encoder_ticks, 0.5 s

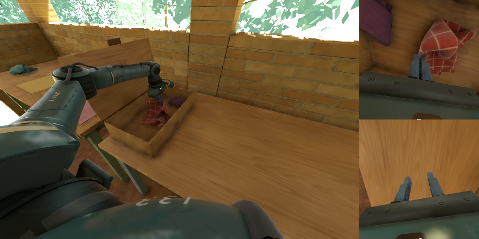R joints 114 67 -108 103 98 -82 -74, 470 -336 208, 17 8 -98, 93 32 19, 38. L joints 91 52 -101 64 93 -73 -78, 582 424 99, 15 0 -99, -99 -1 -15, 3. Torso joints 370. Base. Head 28 42. Camera 103 39 504, 66 35 -67, 47 -88 0
3346,2815,825,3225,3165,1117,1202,38,3088,2643,903,2778,3105,1213,1164,3,370,0,0,2048,2367,2526

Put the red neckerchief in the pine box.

3346,2816,825,3225,3165,1116,1203,38,3014,2571,921,2651,3108,1285,1111,5,370,0,0,2048,2367,2526
